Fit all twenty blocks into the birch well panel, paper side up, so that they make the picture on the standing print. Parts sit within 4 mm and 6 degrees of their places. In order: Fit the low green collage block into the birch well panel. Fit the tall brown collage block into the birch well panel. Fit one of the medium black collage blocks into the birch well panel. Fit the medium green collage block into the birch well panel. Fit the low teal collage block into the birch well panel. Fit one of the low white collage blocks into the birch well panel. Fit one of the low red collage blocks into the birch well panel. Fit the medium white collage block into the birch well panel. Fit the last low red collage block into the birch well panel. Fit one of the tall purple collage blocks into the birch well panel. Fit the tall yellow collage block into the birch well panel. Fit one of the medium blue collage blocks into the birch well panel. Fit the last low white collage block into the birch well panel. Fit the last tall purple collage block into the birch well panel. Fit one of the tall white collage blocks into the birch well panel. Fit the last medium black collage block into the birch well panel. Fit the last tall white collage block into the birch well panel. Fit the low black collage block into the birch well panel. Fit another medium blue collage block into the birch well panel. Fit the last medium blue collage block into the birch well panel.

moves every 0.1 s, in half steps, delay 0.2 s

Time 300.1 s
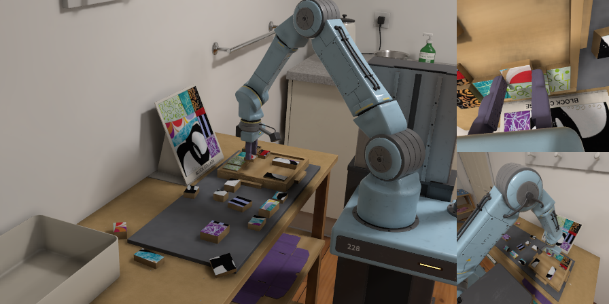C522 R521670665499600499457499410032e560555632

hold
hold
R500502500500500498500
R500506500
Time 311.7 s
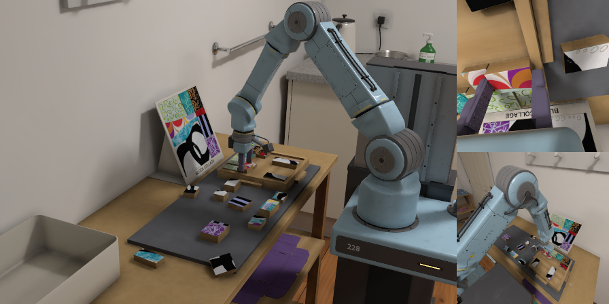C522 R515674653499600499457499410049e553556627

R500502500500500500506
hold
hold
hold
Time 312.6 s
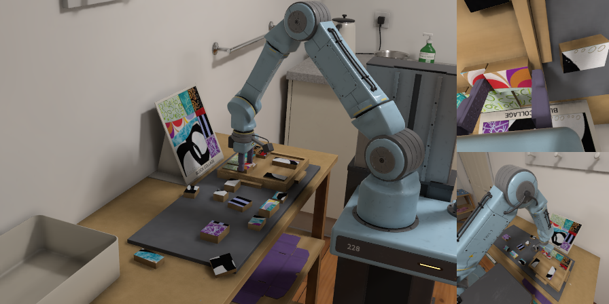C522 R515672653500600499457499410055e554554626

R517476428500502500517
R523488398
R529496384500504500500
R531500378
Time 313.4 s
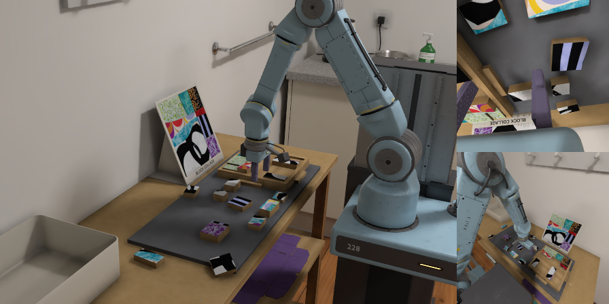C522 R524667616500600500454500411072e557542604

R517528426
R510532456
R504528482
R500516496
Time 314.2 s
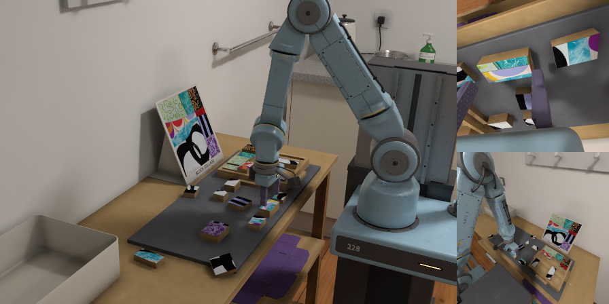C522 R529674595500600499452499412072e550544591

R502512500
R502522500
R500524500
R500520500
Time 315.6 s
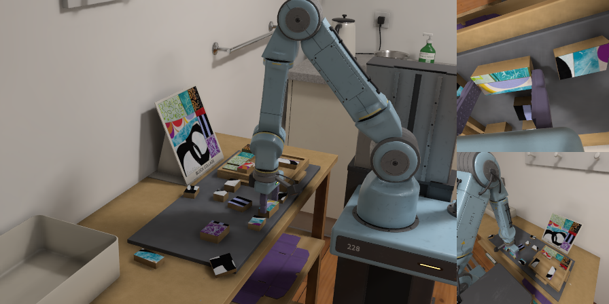C522 R529679595500600499452500412066e544548593

hold
R500498500
R500484500
R500466502500504500500
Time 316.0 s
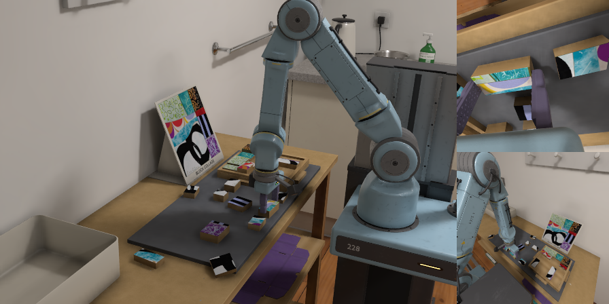C522 R529679595500600499452500412066e544548592

R502444506500518500500
R502432518500534500500
R502442542500556500500
R501466566500572500500
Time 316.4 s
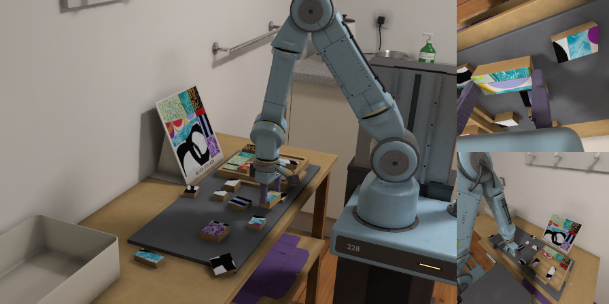C522 R530668597500600499440500420066e556540590

R499484580500580500500
R501494582500582500500e500504530
R501498582500584500500e494508532
R503500582500582500500
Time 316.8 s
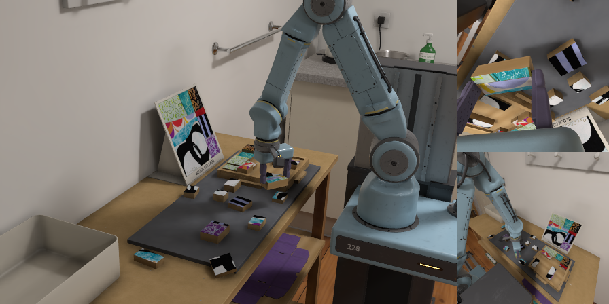C522 R530663613500600499406500466066e559538594

R503500582502582500500
R503500582502582500500
R503500580500582500500
R501500580500582502500
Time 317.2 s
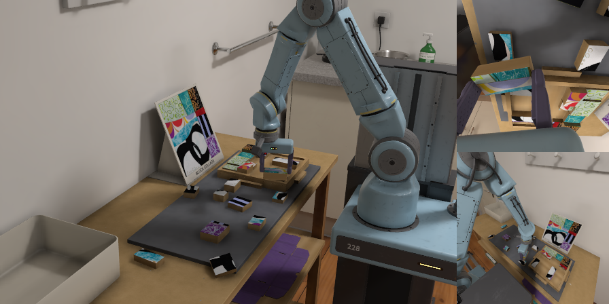C522 R530663631500600499404500528066e556541599

R501502580500580502500
R503500580500582500500
R503500582500582500500e472528526
R501500580500582500500e472532528
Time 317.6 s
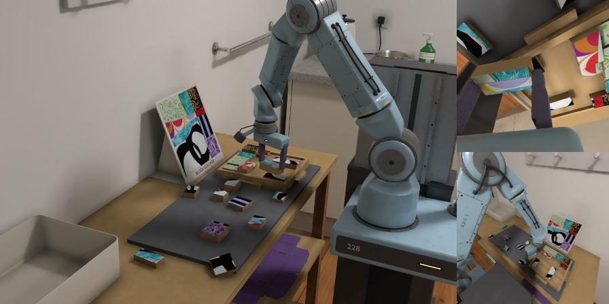C522 R530663649499600499439500579066e550546604

R503500580500582500500e468536528
R503500580500582500500e466540528
R503500582502580500500
R503502584502576500500
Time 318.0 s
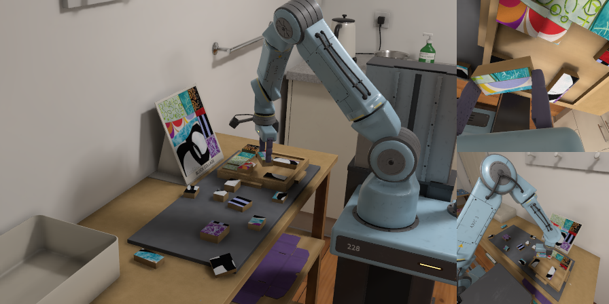C522 R531663666499600499497501600066e543554610

R503506584500558502500
R503512576500536500500
R504518554502518500500
R500520528
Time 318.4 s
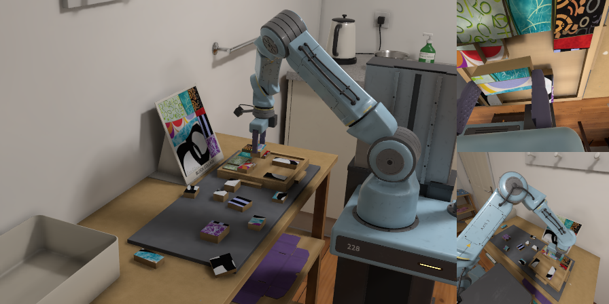C522 R531665684499600499541502591066e537565619

R500512510
R500504502
hold
R502500500498500500500
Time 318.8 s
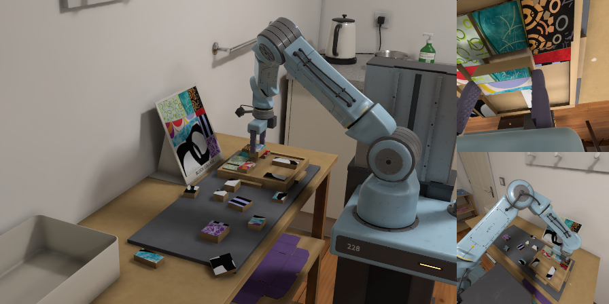C522 R531668688499600500543501590066e536568622

hold
R500500500
hold
R500504500
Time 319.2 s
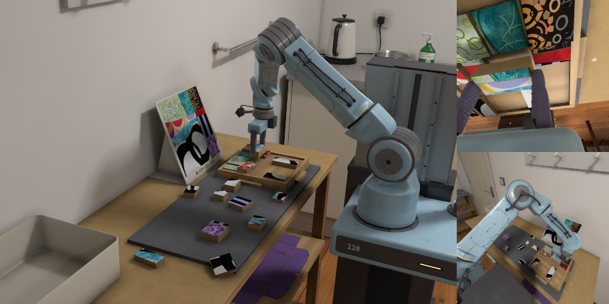C522 R531668688499600499543502590066e536568622

R500506500
R500508500
R500510500
R500512500
R500512500
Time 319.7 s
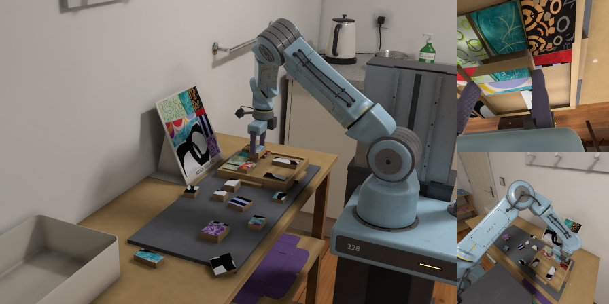C522 R531669688499600499543502590066e536569623

R500510500
R500510500
R500510498
R498512498
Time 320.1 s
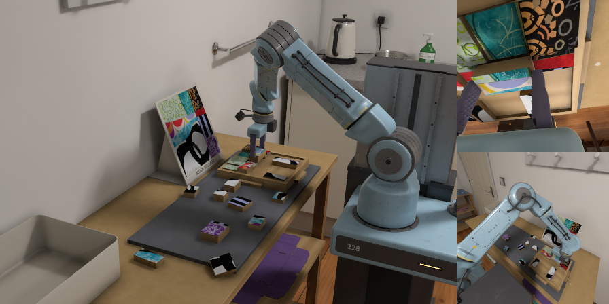C522 R531672688499600499543502590066e535571624

R496510500
R496510502
R498508502
hold
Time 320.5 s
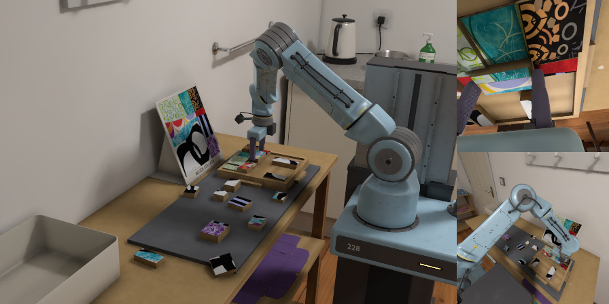C522 R531674688499600499543502590066e534572624

hold
R500500500
hold
hold
R500500500500500500510
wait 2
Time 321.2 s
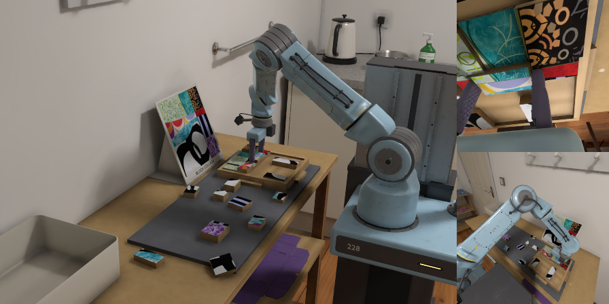C522 R531675688499600499543502590066e534573625

hold
hold
R500498502
R502486502
R502468500
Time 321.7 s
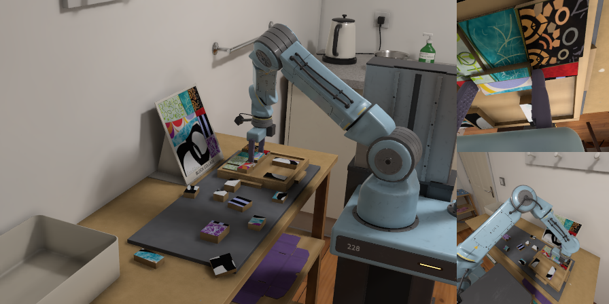C522 R531675688499600499543502590072e534573625

R498462476500494500500
R493470438500484500500e512452454
R489484404500468500468
R485494384500450500500
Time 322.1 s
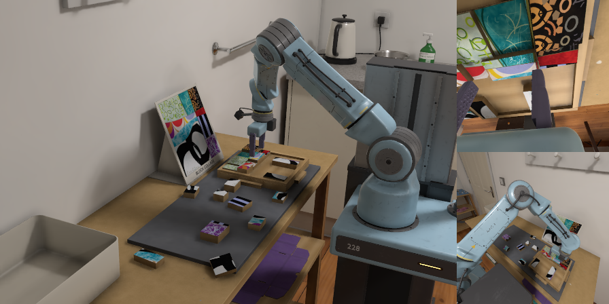C522 R530668682499600499538502593072e536566619

R483498372500438500500
R485498370500434500500
R487500370500434498500
R485502372500434498500e526460442
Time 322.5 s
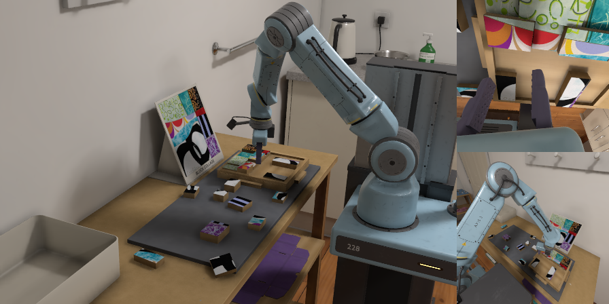C522 R527667655498600499495501600040e541554604

R485500370498434498500
R485500372498434500500
R483500368498432500500
R485500370500434500500
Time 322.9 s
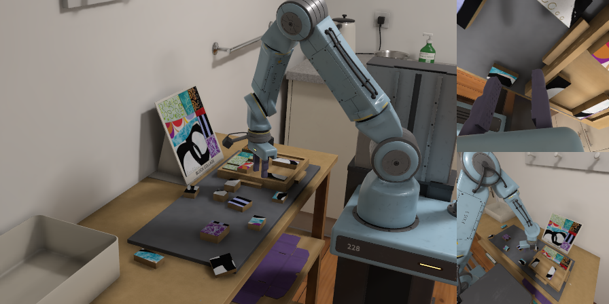C522 R525667627500600499448501585040e547546591

R485500372500436500500
R485502374500440500500
R485512388500454498500
R487528410498474500500
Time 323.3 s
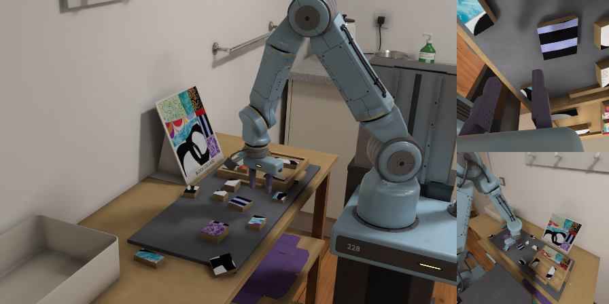C522 R522667599500600499414500551040e550542577

R491538440498488500500
R496536472
R500526490
hold
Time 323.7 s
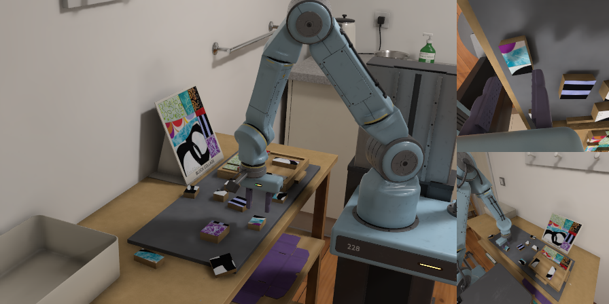C522 R520674585500600499408501539040e545546572

hold
hold
hold
R500512500
R500522500
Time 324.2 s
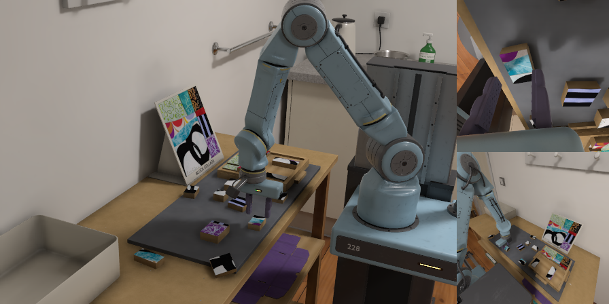C522 R520675585500600499408501539040e544547573

R500526500
R500520500
R500512500
R498506500500500500488
